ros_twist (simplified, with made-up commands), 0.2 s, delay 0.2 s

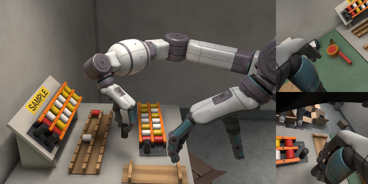R 746 -26 138, 1 -1 -100, -82 58 -1, 18, tips 21 38 153, 33 76 154, 8 76 154. L 520 398 334, 0 0 -100, -100 0 0, 119, tips 22 14 152, 30 -130 154, 6 -130 154. Base. Camera 654 929 726, 4 -91 -42, -100 -4 0

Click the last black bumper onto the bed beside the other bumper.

right_twist: {linear: {x: -0.156, y: -0.010, z: -0.004}, angular: {x: 0.00, y: -0.01, z: -0.68}}
right_gripper: {position: 0.002}
right_thumb: {thumb_x: 0.000, thumb_y: 0.000, thumb_z: 0.000}
right_index: {index_x: 0.000, index_y: 0.000, index_z: 0.000}
right_middle: {middle_x: 0.000, middle_y: 0.000, middle_z: 0.000}
left_twist: {linear: {x: 0.000, y: 0.000, z: 0.000}, angular: {x: 0.00, y: 0.00, z: 0.00}}
left_gripper: {position: 0.119}
left_thumb: {thumb_x: 0.000, thumb_y: 0.000, thumb_z: 0.000}
left_index: {index_x: 0.000, index_y: 0.000, index_z: 0.000}
left_middle: {middle_x: 0.000, middle_y: 0.000, middle_z: 0.000}
cmd_vel: {linear: {x: 0.000, y: 0.000}, angular: {z: 0.00}}
